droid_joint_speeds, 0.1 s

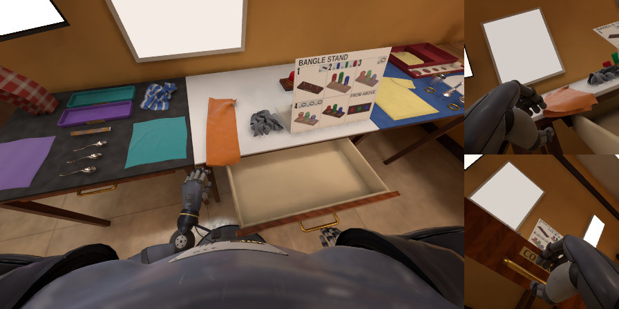R joints -17 61 -90 84 -110 -110 153, 150 -346 700, 88 15 -46, 45 6 89, 29, tips 15 25 124, 22 68 125, 5 68 125, -12 69 121, -27 71 109. L joints -17 36 -55 122 -90 -51 115, 360 76 793, 75 -31 -58, -63 -10 -77, 34, tips 15 -23 124, 21 -72 126, 4 -72 125, -12 -72 122, -28 -74 109. Torso joints 647. Base. Head -3 58. Camera 119 -4 1344, 53 -3 -85, -5 -100 0

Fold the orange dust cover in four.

[-0.06, 0.35, -0.04, 0.53, 0.00, 0.12, -0.15, 0.58, 0.000, -0.091, 0.010, -0.015, 0.105, 0.002, -0.010, 0.107, 0.011, 0.000, 0.090, 0.000, -0.001, 0.088, 0.010, 0.02, -0.01, 0.01, -0.02, 0.02, 0.02, 0.00, 0.53, -0.001, 0.079, -0.002, 0.000, -0.080, 0.000, 0.000, -0.077, 0.000, 0.000, -0.090, 0.000, 0.000, -0.088, 0.000, 0.001, 0.000, 0.000, 0.00, 0.00, 0.00]
